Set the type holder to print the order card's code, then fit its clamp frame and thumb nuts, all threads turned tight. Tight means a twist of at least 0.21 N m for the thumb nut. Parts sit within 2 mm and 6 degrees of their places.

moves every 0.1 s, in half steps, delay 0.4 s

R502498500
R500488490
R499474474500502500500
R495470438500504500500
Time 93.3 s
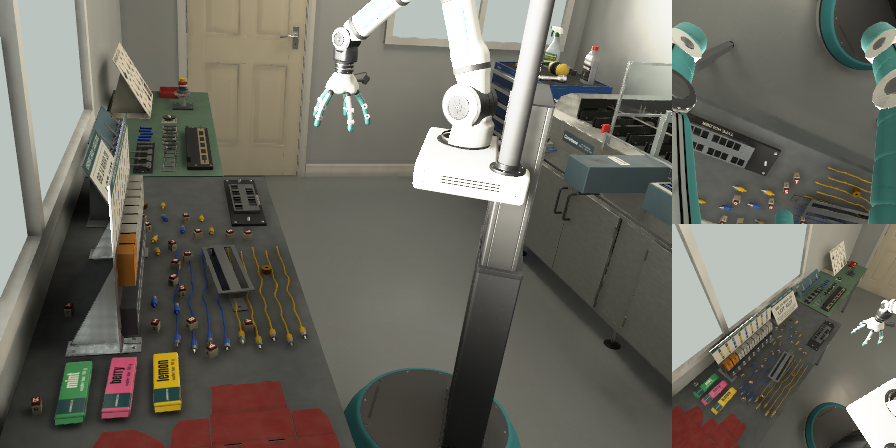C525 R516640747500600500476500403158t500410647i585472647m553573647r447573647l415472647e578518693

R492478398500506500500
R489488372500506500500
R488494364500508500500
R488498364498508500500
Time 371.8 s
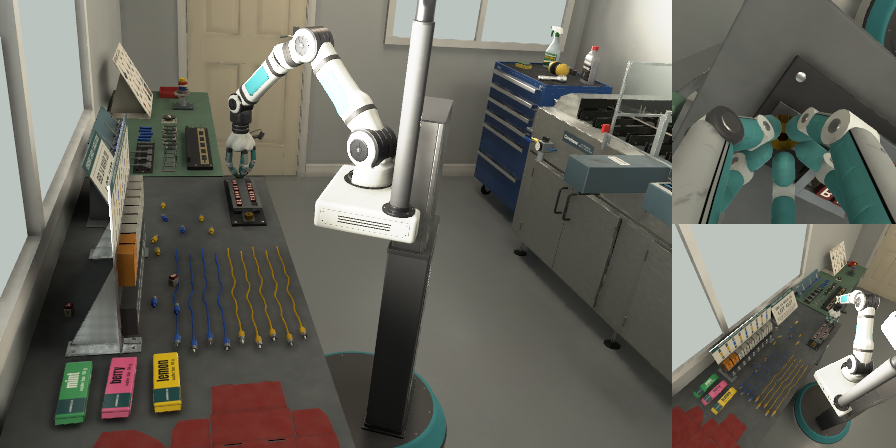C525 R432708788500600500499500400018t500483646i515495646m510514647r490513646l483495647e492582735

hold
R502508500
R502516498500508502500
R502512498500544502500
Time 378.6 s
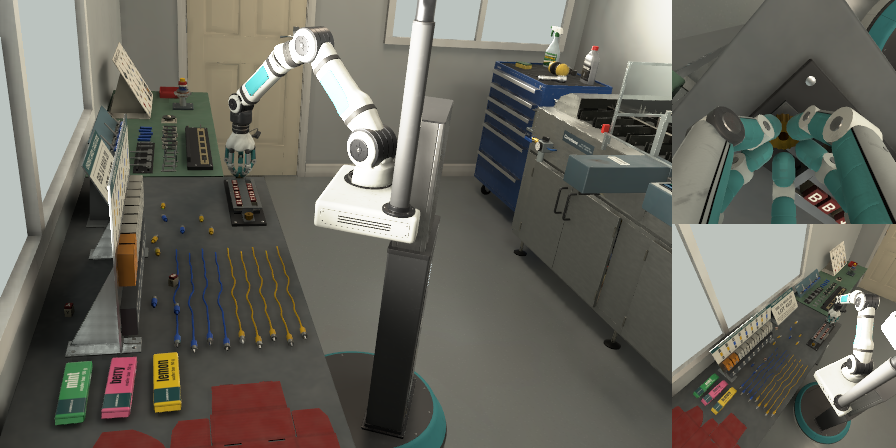C525 R432708788500600500517500401019t500483647i517495646m510514647r490514646l484495647e492582735

R502508498
R502516498500508500500
R502514500500544500500
R504510499500582500500
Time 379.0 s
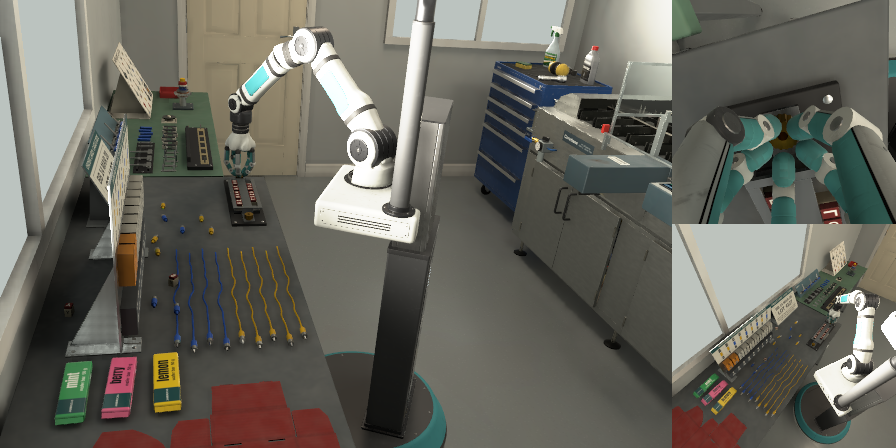C525 R432708789500600500557499418019t500483647i517495646m510514647r490514646l484495647e492582735

R504510499500600500500i499500501
R504510499500606500500l499498502
R504510499500606498500t500499500r500500501
R504510499500606498500m498500499l499497501
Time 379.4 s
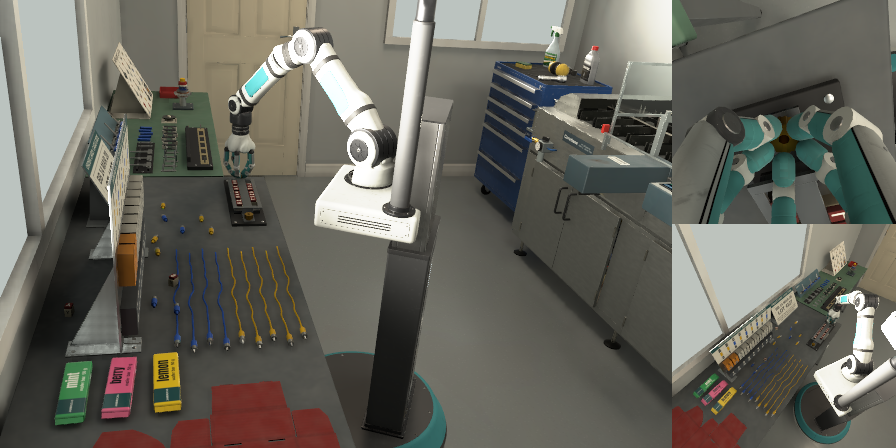C525 R432709788500600500545500411019t500483647i517495646m511514647r490514646l484496646e491583736

R504510499500606500500l499497501
R504510499500606500500l499496501
R504510499498606500500l499496502
R504510499498606500500m499499500
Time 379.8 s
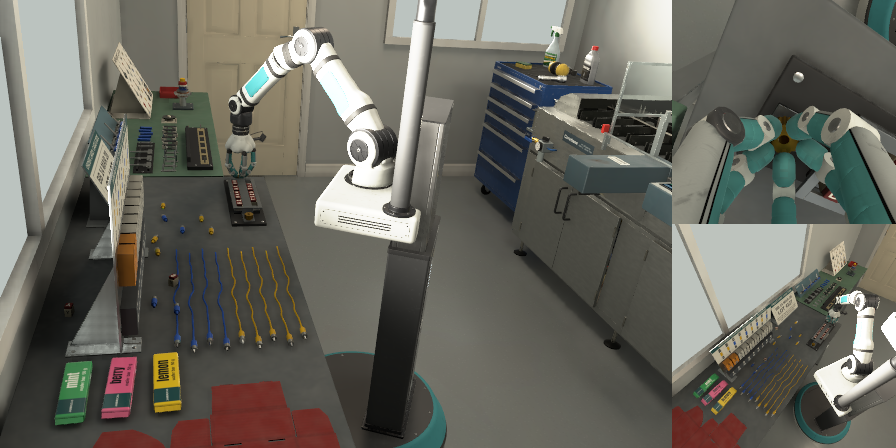C525 R432709788499600500481500402019t500483647i516495647m511514647r490514646l484496646e492583735

R504510499500606498500i500501500l499496502
R504510499500604498500l499495502
R504510499498604500500
R504510499498606500500l498495502
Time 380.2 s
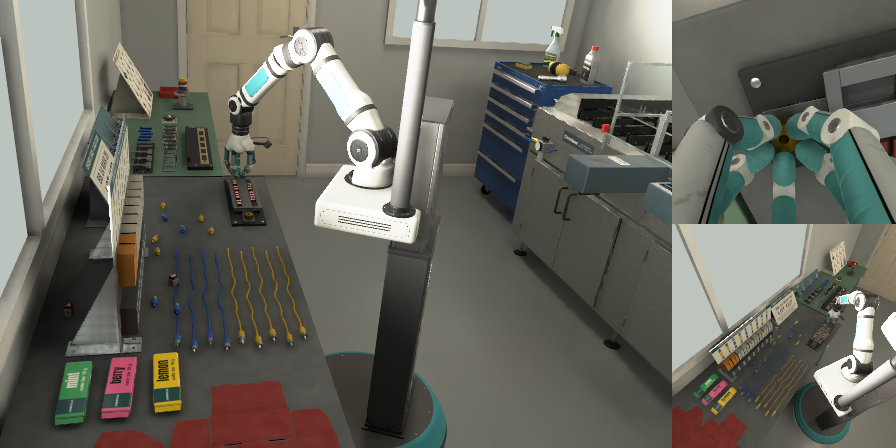C525 R432709788499600500412500452019t500483647i516494647m510514646r490514647l484496646e492583735

R504510497500606500500i500501499
R504510497500606500500t500501500i499501499r500500499l498495502
R504510497500606500500
R504510497498606500500m500499500l497495502
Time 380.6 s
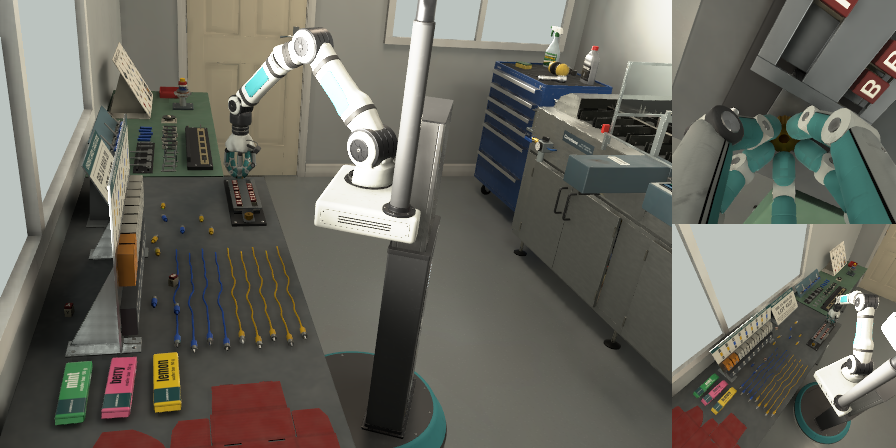C525 R432709789500600500404500527018t500483647i516494647m510514647r490514647l485496646e492583735

R504510497498606500500
R504510497500606500500r500500501
R504510497500606500500
R504510497500606500500
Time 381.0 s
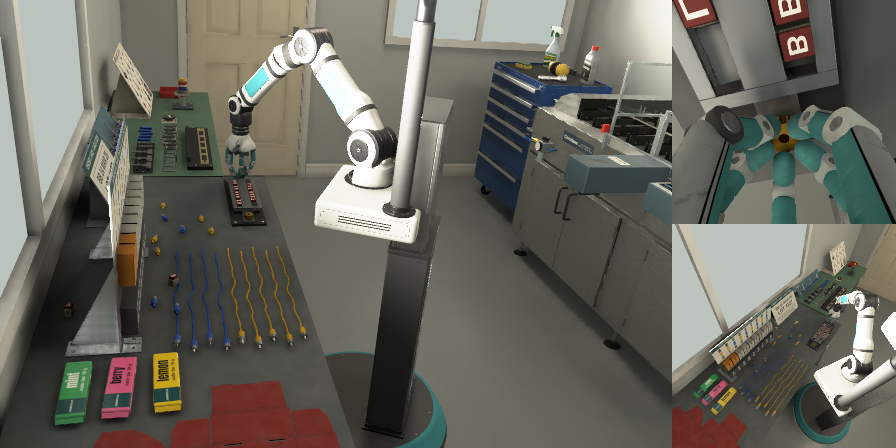C525 R432709789500600501450499587018t500483647i517494647m509514647r490513646l485495646e491583735

R502510498500606500500m501500500l497494503
R502510498500606500500
R502510498500606500500
R502510498500606500500i499502500
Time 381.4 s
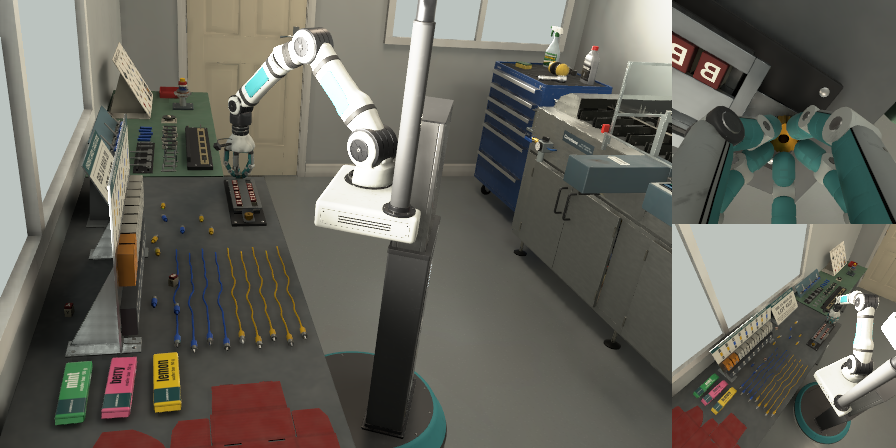C525 R432709789500600500526500597018t500483647i517494647m509514647r490514647l484495646e491583735

R502510500500606500500i499504500r499500499
R504510497500606500500
R504508497500606500500i500503500l501501499
R504506497500596500500i501503500m498502500r497497500l502502498
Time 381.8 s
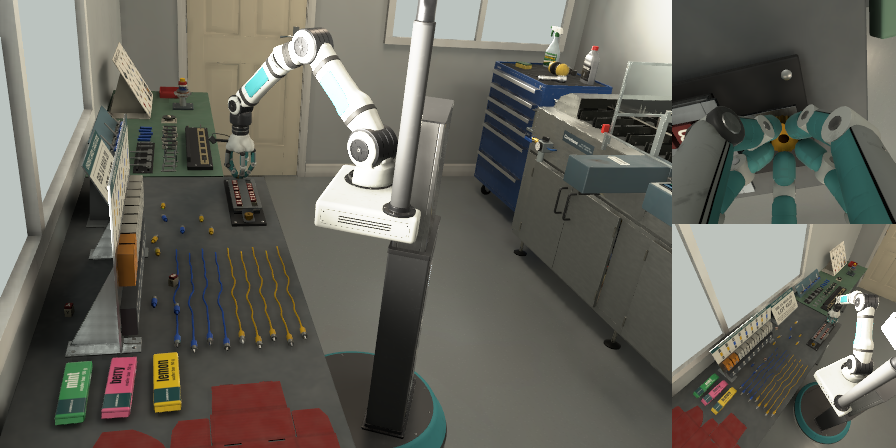C525 R432709789501600500586500551018t500483647i516493646m510513647r490514647l483496647e491583736

R503498495500558500500i501503500l502503498
R503490495t500500499m497502500l503504498
R504490497500504500500r496496501
Ri500499500m499500500r500499500
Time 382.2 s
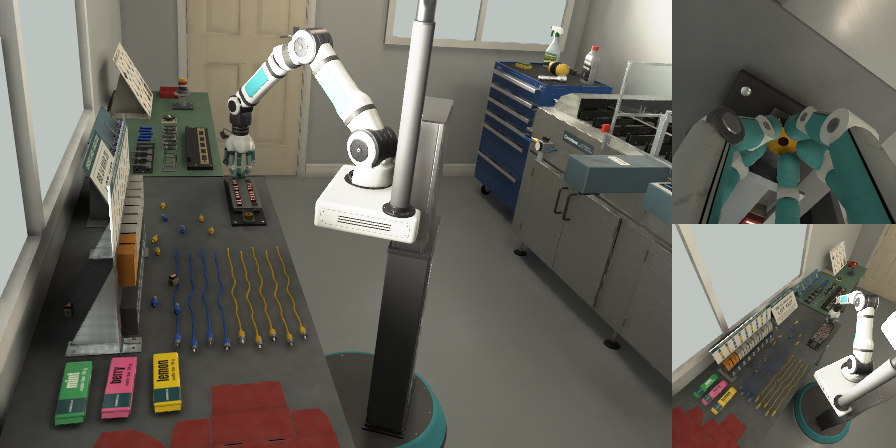C525 R432710789500600500597500476019t500483647i515494646m512512646r493517646l481490649e491583736

Rt500500501m501499500r501500500
Rt500500501i500498500l500501500
Rt500497501i503498500m502502500r499503500l497500500
R500500500t500494500i505497500m504505500r497505500l494499500
